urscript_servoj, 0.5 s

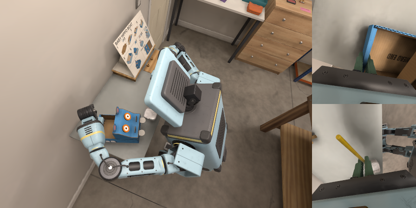R joints 123 47 -61 133 -68 103 -1, 348 -166 998, 0 14 -99, -100 -3 0, 7. L joints 131 35 -95 79 -77 94 -26, 584 218 905, -10 -4 -99, -94 -33 11, 9. Torso joints 332. Base. Camera 227 457 1881, 8 -49 -87, -93 -36 12
servoj([2.1540, 0.8195, -1.0609, 2.3222, -1.1843, 1.7986, -0.0214]) # right
rq_move(240) # right
servoj([2.2790, 0.6093, -1.6651, 1.3838, -1.3520, 1.6336, -0.4620]) # left
rq_move(235) # left
set_torso([0.332])
set_base([0.000, 0.000, 0.0000])

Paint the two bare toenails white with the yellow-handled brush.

servoj([2.2710, 0.6187, -1.2055, 2.2569, -1.1866, 1.7603, -0.0337]) # right
rq_move(255) # right
servoj([2.2921, 0.6089, -1.6844, 1.3793, -1.3323, 1.6264, -0.4692]) # left
rq_move(255) # left
set_base([0.000, 0.000, 0.0001])
